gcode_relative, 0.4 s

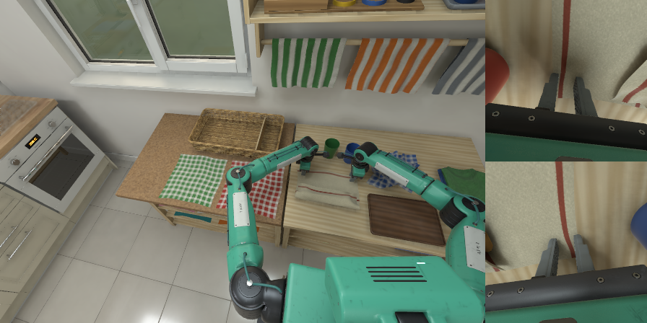R 709 -116 13, 1 1 -100, 100 -2 1, 23. L 708 123 13, 0 -1 -100, -100 2 0, 23. Base. Camera 19 180 1038, 55 22 -80, 23 -97 -11

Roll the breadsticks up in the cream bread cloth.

T1 G91 G1 X-2.9 Y0.2 Z-0.1 A0.0 B0.0 C0.0 S11.0
T2 G91 G1 X-3.7 Y0.7 Z-0.1 A0.0 B0.0 C0.0 S11.0
